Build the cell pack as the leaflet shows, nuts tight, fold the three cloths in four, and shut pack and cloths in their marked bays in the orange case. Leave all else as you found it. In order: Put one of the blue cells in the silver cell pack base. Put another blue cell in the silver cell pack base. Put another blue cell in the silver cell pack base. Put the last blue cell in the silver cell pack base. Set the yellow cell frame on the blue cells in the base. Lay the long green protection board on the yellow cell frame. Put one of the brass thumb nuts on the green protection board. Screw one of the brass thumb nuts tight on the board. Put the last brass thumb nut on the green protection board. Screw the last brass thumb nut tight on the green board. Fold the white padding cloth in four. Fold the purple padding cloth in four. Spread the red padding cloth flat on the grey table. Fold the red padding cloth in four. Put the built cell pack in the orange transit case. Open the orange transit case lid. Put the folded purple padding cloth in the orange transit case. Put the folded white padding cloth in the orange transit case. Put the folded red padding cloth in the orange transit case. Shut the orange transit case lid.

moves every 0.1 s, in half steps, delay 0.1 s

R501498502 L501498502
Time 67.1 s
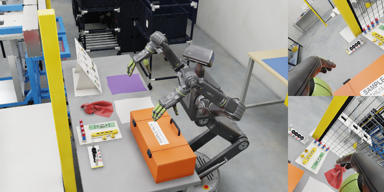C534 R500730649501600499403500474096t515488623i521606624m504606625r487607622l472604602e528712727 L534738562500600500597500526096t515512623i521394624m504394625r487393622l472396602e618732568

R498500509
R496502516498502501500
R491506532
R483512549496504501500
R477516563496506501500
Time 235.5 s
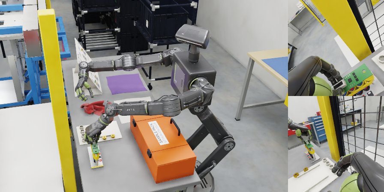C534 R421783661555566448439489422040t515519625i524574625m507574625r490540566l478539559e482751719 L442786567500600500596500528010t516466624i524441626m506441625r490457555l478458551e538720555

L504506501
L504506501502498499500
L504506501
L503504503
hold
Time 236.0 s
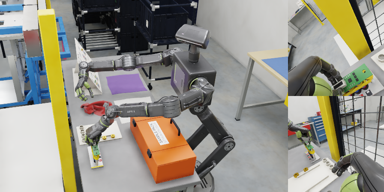C534 R421783661555566448439489421040t515519625i524574625m507574625r490540566l478539559e482751719 L442789566500600502596499528010t516466624i524441626m506441625r490457555l478458551e538721554

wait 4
Li499506498
hold
hold
hold
L502498501500502500500
L502500501
L502502501
L502504501
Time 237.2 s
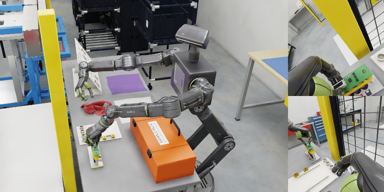C534 R421783661555566448439489422040t515519625i524574625m507574625r490540566l478539559e482751719 L442789567500600502596499527010t516466625i524441626m506441625r490457555l478458551e538721554

L502504501
L502504501
L502504501
L502504501
L502504501
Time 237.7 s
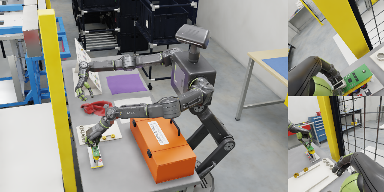C534 R421783661555566448439489421040t515519625i524574625m507574625r490540566l478539559e482751719 L442791567500600502596499528010t516466625i524441626m506441625r490457555l478458551e538722554

L502504501
L502504501
L502504501
L502504501
L502504501
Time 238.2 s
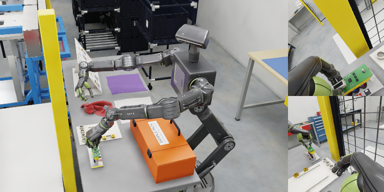C534 R421783661555566448439489422040t515519625i524574625m507574625r490540566l478539559e482751719 L442793566500600502596499527010t516466625i524441626m506441625r490457555l478458551e537723554

L502502501t500490498m500504499
L503502503
hold
L502498501
hold
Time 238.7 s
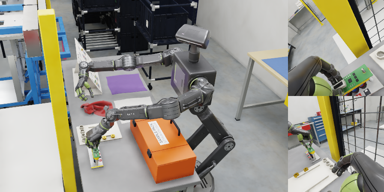C534 R421783661555566448439489422040t515519625i524574625m507574625r490540566l478539559e482751719 L442794567500600502596499528010t515466625i524442626m506441626r490457555l478458551e537724554

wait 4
Lt500494498i499503499m500502499
Lt500499500i500501500m500501500
Lt500502500i500498500m500498500
Lt500504500i500496500m500496500
Lt500506500i500493500m500493500r500501502l500501501
Lt500505499i500495500m500493500r500501504l501501504
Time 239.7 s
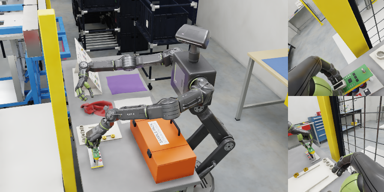C534 R421783661555566448439489422040t515519625i524574625m507574625r490540566l478539559e482751719 L442794566500600502596499528015t515469625i524439626m506439625r490457555l478458551e537724554

Lt500502499i500498500m500494500r500502507l501502506
Lt500499499l501500504
Lm500501500l500500502
Lr500500502l500500502
Lr500500502
